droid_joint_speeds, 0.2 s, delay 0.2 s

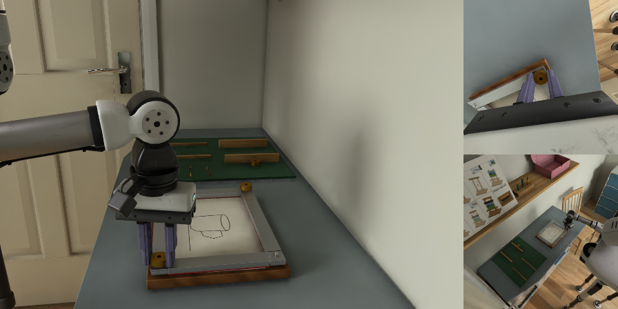R joints 97 80 -88 110 -98 95 117, 588 -314 49, 0 1 -100, -97 25 0, 25. Torso joints 620. Base. Camera 611 -831 402, 16 93 -34, 99 -16 2

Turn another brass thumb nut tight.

[0.00, -0.03, 0.02, 0.00, -0.02, 0.03, 1.00, 0.63, 0.000, 0.000, 0.000, 0.00]
